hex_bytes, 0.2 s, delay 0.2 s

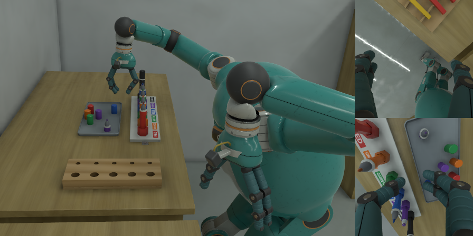R -181 510 1393, -4 100 1, -99 -4 13, 30, tips 0 -23 145, 12 23 147, -12 23 146. L 128 439 618, 0 100 0, -65 0 76, 126, tips 0 75 145, 12 -74 147, -12 -74 147. Base. Camera 653, 2 40 91, 100 -5 0

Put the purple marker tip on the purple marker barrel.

8A18AB8A17FE82F3C9C3F800800800800800800800800800800800800800800800000800800800800800800800800800800800800
